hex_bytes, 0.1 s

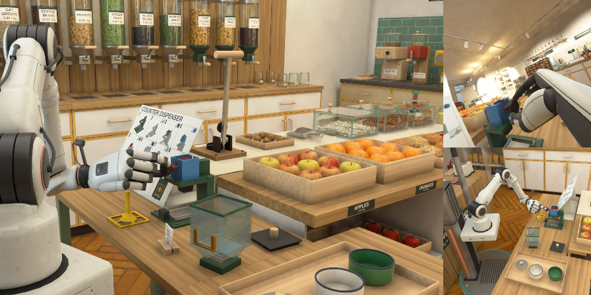R -165 359 1271, 86 26 44, 51 -52 -69, 18, tips 18 39 176, 28 94 178, 9 64 89, -15 61 80, -31 60 73. Base. Camera 515, 0 23 97, 100 -1 0

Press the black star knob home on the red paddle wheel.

8037FE815800800800F9E7F87C1820803824815800800800800800800800800800800800800
